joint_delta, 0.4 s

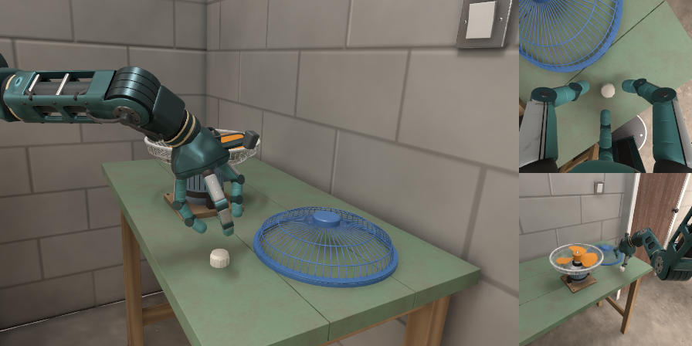R joints 21 13 81 43 -58 104, 557 -109 80, 33 -7 -94, -75 -62 -21, 58, tips 0 -37 152, 32 19 152, -32 19 152. Torso joints 812. Base. Camera 484 -697 336, 22 94 -28, 98 -21 5

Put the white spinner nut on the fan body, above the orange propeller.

R500501480508514484501t500500500i500500500m500500500 B500500500
